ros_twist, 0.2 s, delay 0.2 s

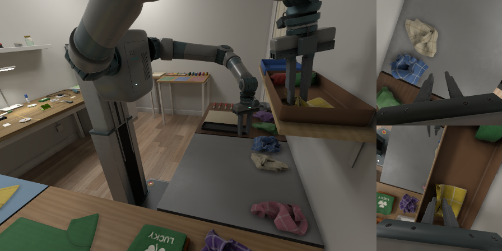R 741 -225 1197, 15 3 -99, 97 19 15, 21. L 620 121 883, 0 0 -100, -82 -57 -1, 37. Camera 591 -769 1377, -27 85 -46, 96 28 -5

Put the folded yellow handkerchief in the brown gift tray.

right_twist: {linear: {x: 0.003, y: -0.001, z: 0.084}, angular: {x: -0.01, y: 0.05, z: 0.00}}
right_gripper: {position: 0.026}
left_twist: {linear: {x: 0.000, y: 0.000, z: 0.000}, angular: {x: 0.00, y: 0.00, z: 0.00}}
left_gripper: {position: 0.037}
